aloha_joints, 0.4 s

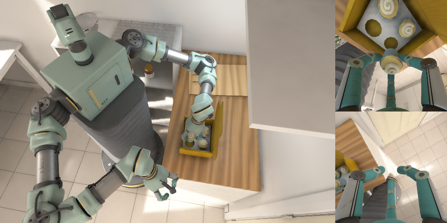R joints 98 40 -97 122 98 -95 -125, 513 -144 268, 42 6 -91, -46 -84 -27, 33, tips 0 -25 147, 21 12 147, -22 12 147. L joints 61 37 -67 112 115 -119 -61, 442 144 143, -4 -13 -99, 98 19 -7, 49, tips 0 31 146, 27 -16 146, -29 -17 146. Torso joints 494. Base. Camera 602 -230 1099, -31 38 -87, 79 61 -2
[1.067, 0.651, -1.165, 1.946, 2.011, -2.069, -1.060, 0.34, 0.000, 0.031, 0.146, 0.027, -0.016, 0.146, -0.029, -0.017, 0.146, 1.703, 0.695, -1.686, 2.124, 1.709, -1.649, -2.187, 0.23, 0.000, -0.025, 0.147, 0.021, 0.012, 0.147, -0.022, 0.012, 0.147, 0.494, 0.000, 0.000, 0.000]

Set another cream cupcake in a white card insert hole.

[0.997, 0.640, -1.151, 1.916, 1.930, -2.041, -1.114, 0.24, 0.000, 0.028, 0.145, 0.023, -0.014, 0.145, -0.025, -0.014, 0.145, 1.702, 0.695, -1.686, 2.123, 1.709, -1.649, -2.187, 0.23, 0.000, -0.025, 0.147, 0.021, 0.012, 0.147, -0.022, 0.013, 0.147, 0.494, 0.000, 0.000, 0.000]
